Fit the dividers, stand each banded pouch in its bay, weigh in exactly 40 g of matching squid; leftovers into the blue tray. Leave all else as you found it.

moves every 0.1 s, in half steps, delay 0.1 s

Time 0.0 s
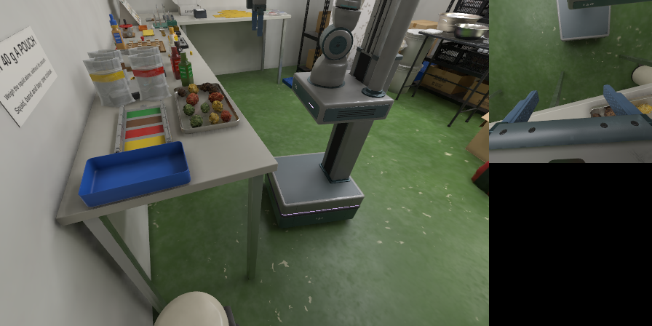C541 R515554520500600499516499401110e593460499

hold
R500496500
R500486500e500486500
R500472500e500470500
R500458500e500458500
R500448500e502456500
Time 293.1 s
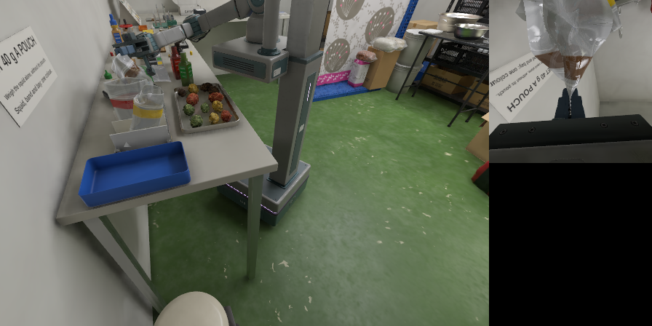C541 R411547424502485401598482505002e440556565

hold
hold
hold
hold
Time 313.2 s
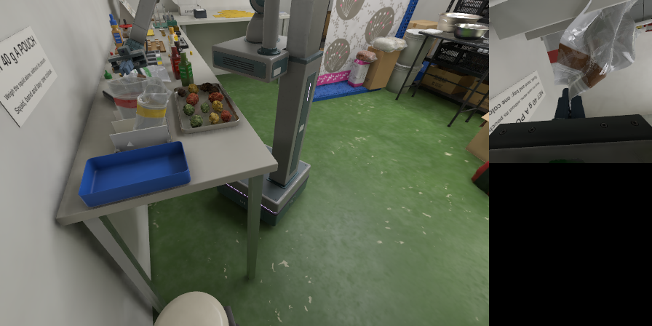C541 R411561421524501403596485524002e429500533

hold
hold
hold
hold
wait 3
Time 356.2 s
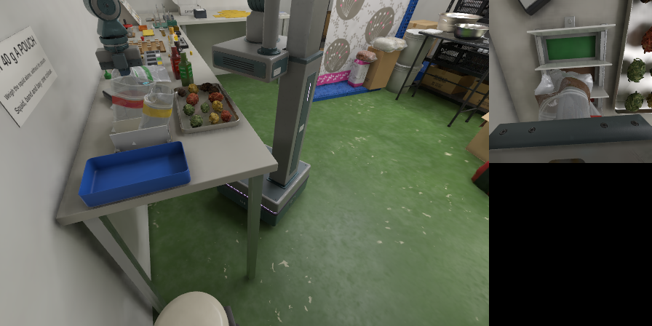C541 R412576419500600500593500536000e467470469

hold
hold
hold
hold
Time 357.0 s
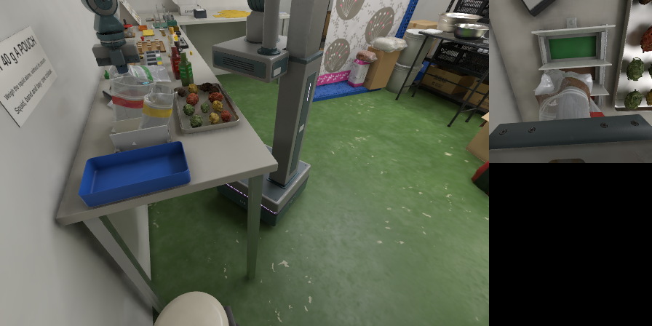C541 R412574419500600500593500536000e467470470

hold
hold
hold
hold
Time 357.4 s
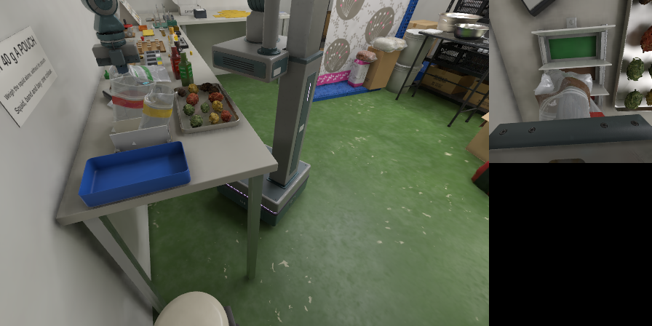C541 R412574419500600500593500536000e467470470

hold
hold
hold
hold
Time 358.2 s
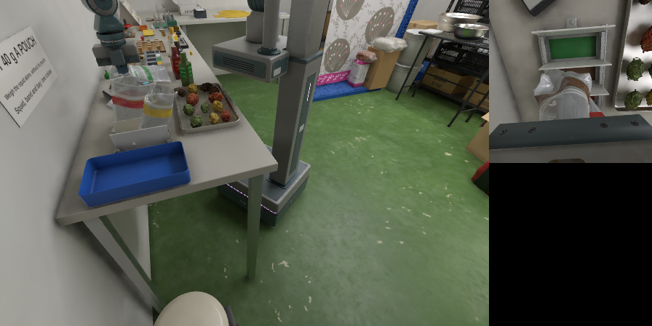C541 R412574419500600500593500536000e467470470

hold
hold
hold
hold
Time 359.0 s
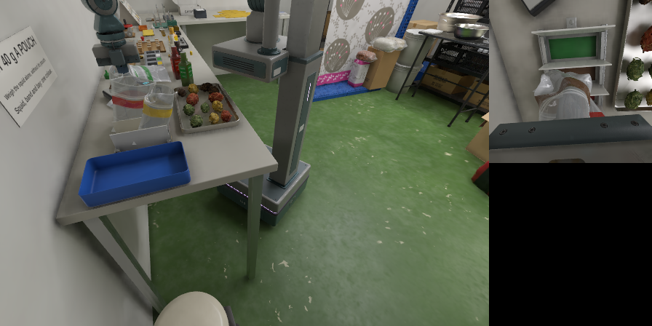C541 R412574419500600500593500536000e467470470

hold
hold
hold
hold
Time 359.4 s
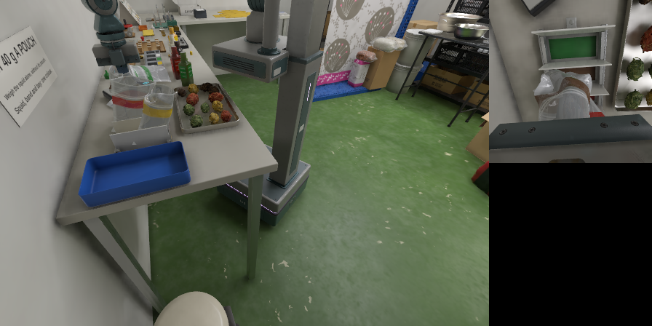C541 R412574419500600500593500536000e467470470

hold
hold
hold
hold
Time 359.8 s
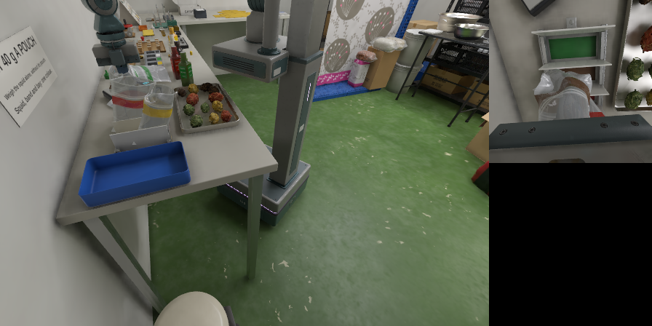C541 R412574419500600500593500536000e467470470

hold
hold
hold
hold
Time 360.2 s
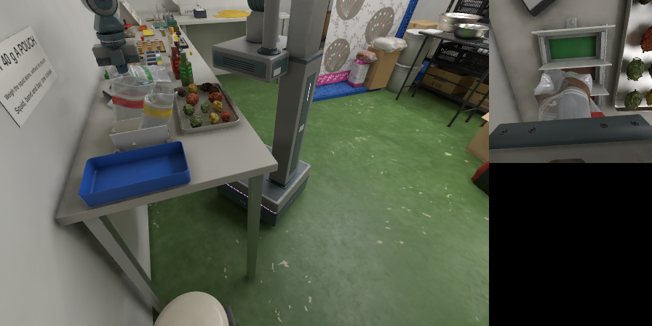C541 R412574419500600500593500536000e467470470

hold
hold
hold
hold
hold
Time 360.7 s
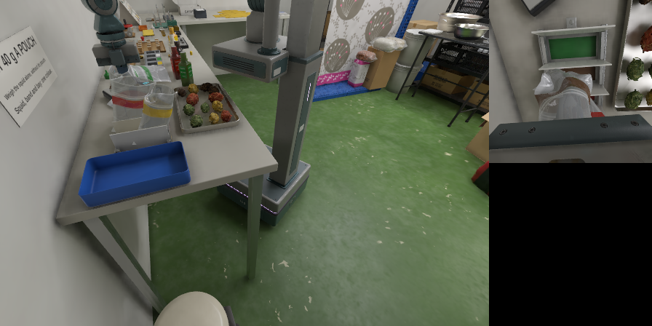C541 R412574419500600500593500536000e467470470

hold
hold
hold
hold
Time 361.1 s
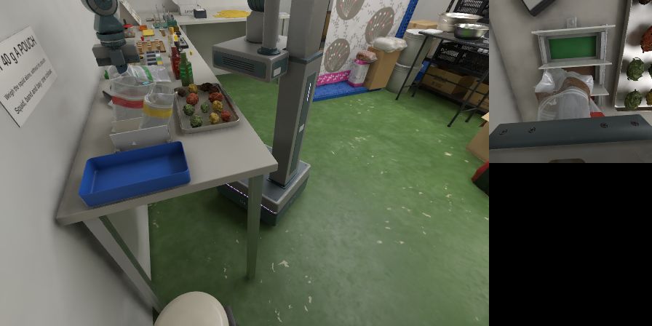C541 R412574419500600500593500536000e467470470

hold
hold
R510510503
R519522505
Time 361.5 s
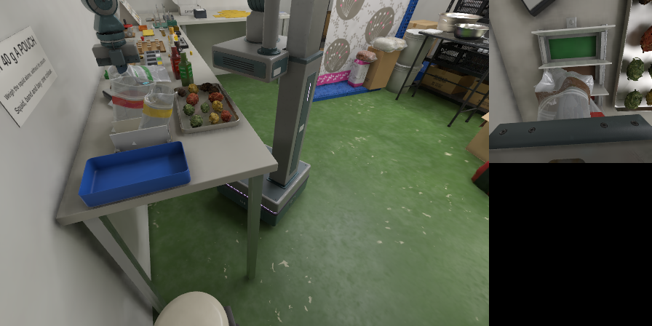C541 R412574419500600500593500536000e467470470

R525528507
R523524506500500500530
R515514504
hold
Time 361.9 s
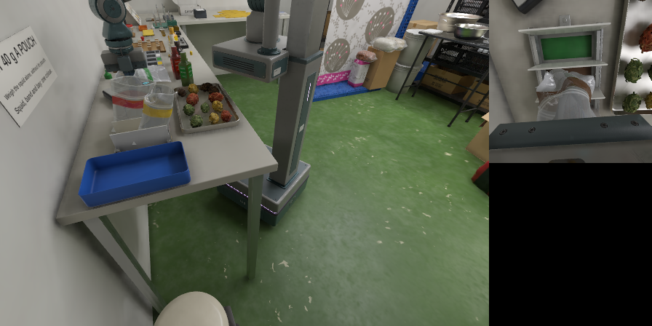C541 R416579420500600500593500536014e468469469

R500500500
hold
hold
hold
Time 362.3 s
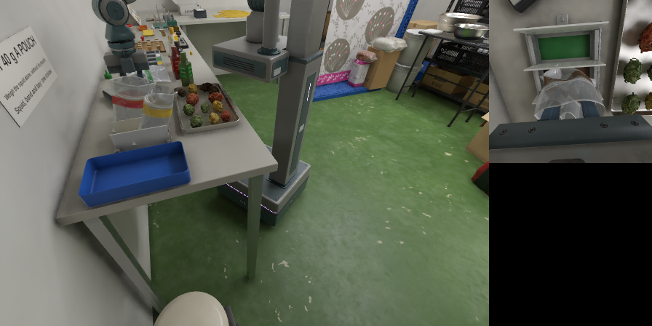C541 R417580420500600500593500536030e468469469

hold
hold
hold
hold
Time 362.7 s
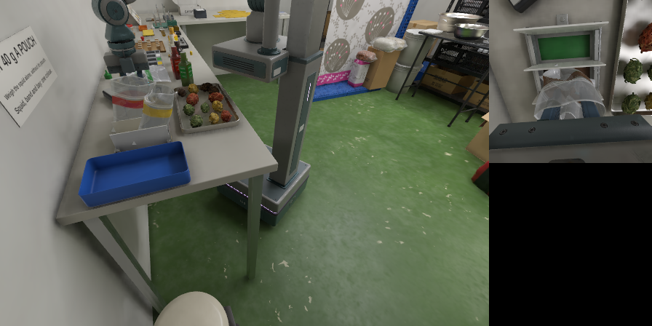C541 R417580420500600500593500536030e468469469

hold
hold
hold
hold
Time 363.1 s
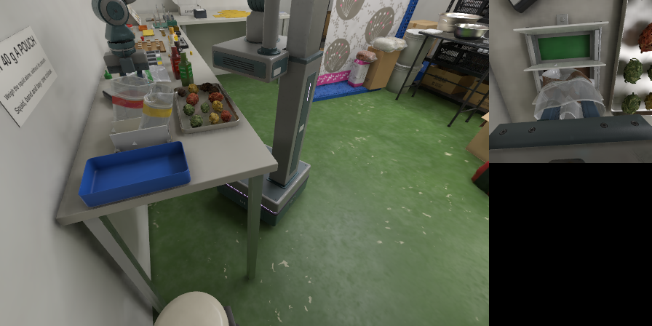C541 R417580420500600500593500536030e468469469

hold
hold
hold
hold
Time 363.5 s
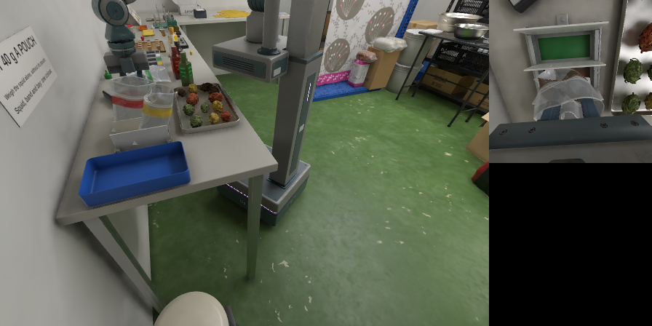C541 R417580420500600500593500536030e468469469

hold
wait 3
R498474499500500500490e510490501
R495444497
R494410490
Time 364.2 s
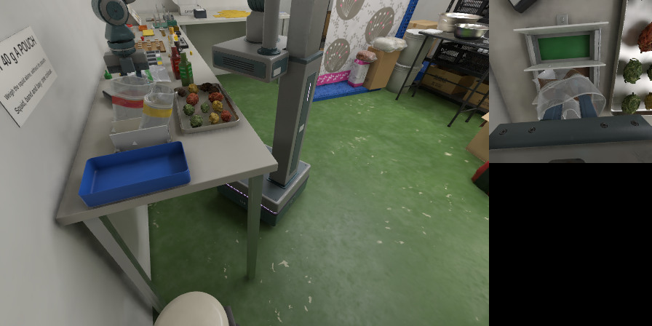C541 R416578420500600500593500536020e469469469

R498394485
R512392470
R525402459
R527422459
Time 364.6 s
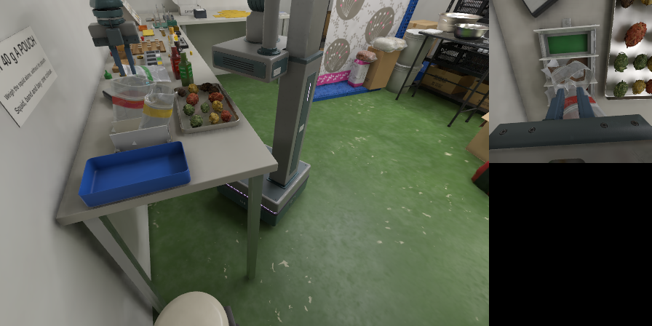C541 R416559417500600500593500536020e473462472

R518444472
R510470486
R503490495
hold
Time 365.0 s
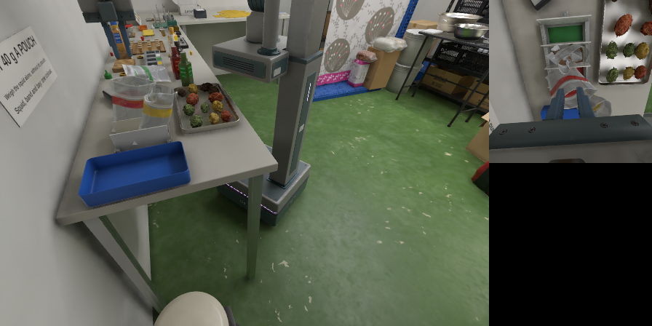C541 R420546410500600500593500536020e477459472

hold
hold
hold
hold
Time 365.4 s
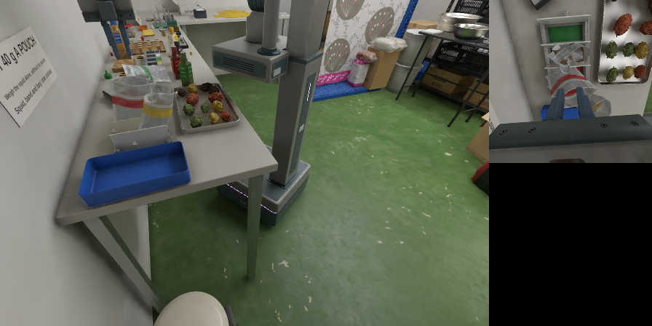C541 R420546410500600500593500536020e476459472

hold
hold
hold
hold
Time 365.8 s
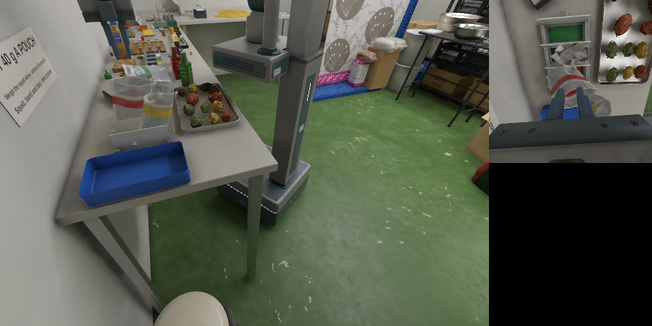C541 R420546410500600500593500536020e476459472

hold
hold
hold
hold
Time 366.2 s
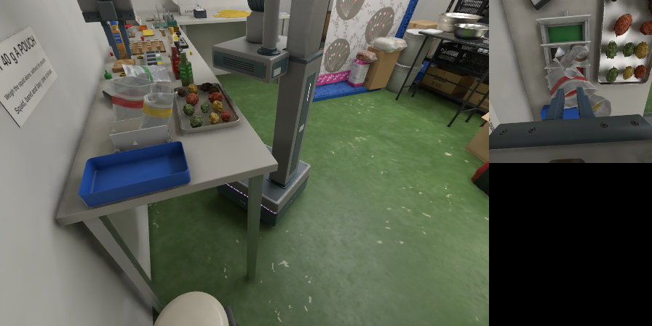C541 R420546410500600500593500536020e476459472

hold
hold
hold
hold
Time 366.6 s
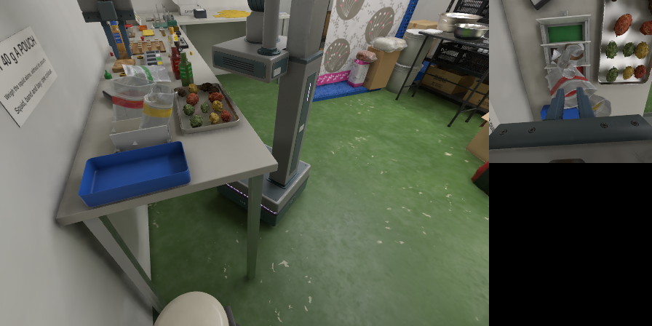C541 R420546410500600500593500536020e476459472

hold
hold
hold
hold
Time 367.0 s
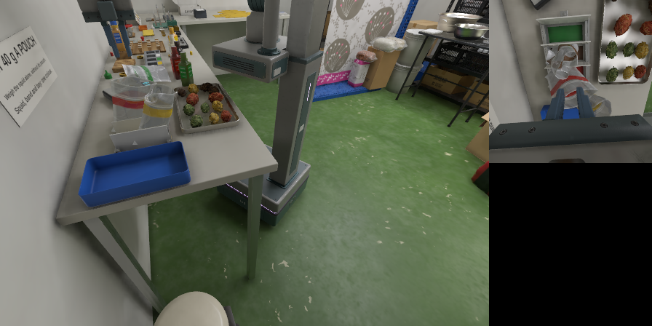C541 R420546410500600500593500536020e476459472

hold
hold
hold
hold
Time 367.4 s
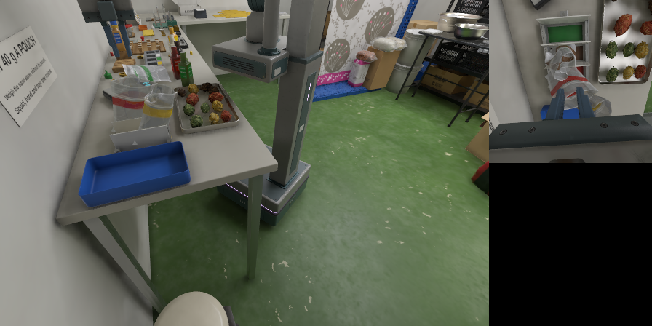C541 R420546410500600500593500536020e476459472

hold
hold
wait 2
R498508506500486500480
R495516511500470500500e495502503
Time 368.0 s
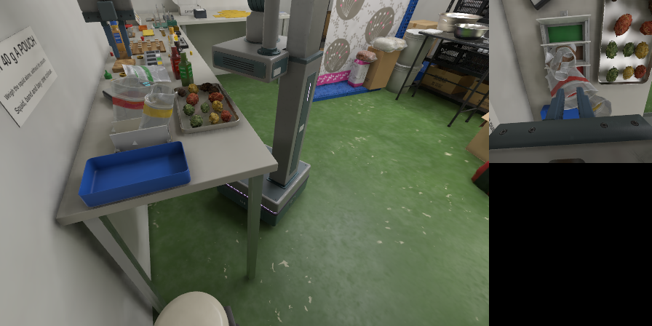C541 R420546410500600500593500536020e476459472

R493522513500462500500
R493522511500462500500
R495522513500462500500
R492522514500462500500
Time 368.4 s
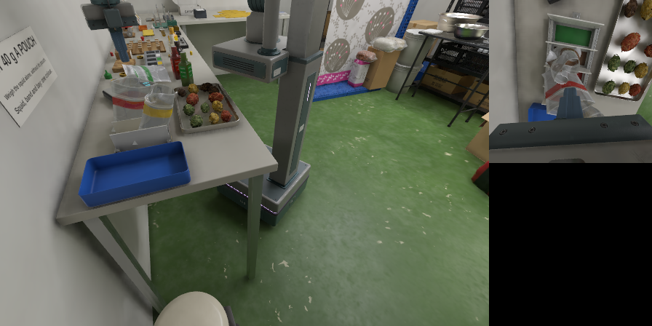C541 R419551412500600500580500560000e475460472

R495522513500460500500
R493522513500460500500
R493522513500462500500
R493520513500462500500
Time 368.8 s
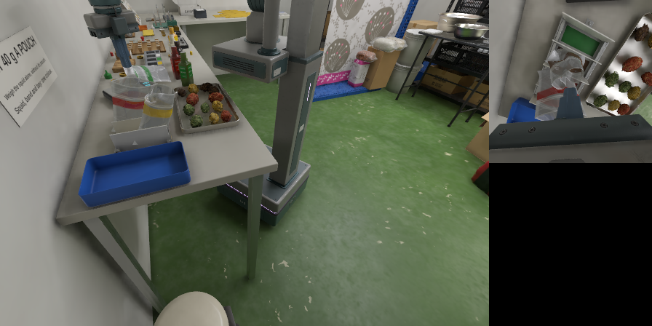C541 R418556415500600500561500580000e472461474

R493522513500462500500
R495522513500462500500
R494522515500462500500
R495520511500464500500e490504506
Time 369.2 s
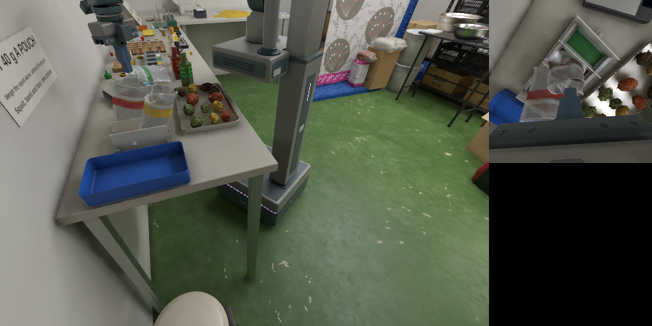C541 R416560418500600500537500593000e468462476

R496512509500478500500e496502501
hold
R500500500
hold
hold
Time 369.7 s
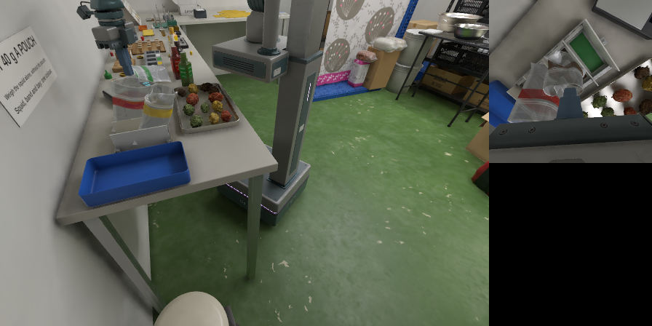C541 R416562419501600500524500597000e467462477

hold
hold
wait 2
R504500499
R509504498
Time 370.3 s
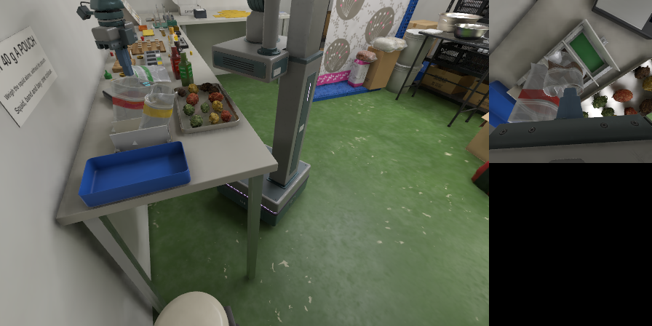C541 R416562419500600500525500597000e467463477

R509514498500498500500
R504524501
R499532502
R500532500
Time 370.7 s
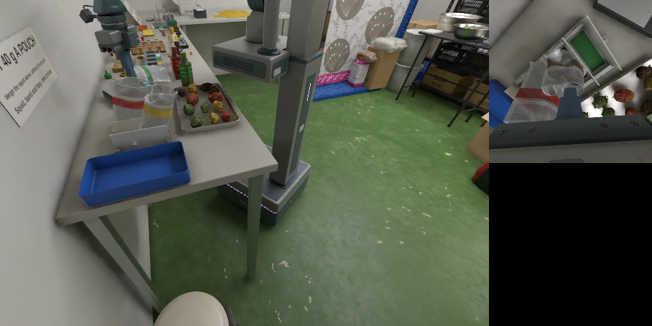C541 R417565419500600500524500597000e467463476

R500530500
R502528501
R500518500
hold
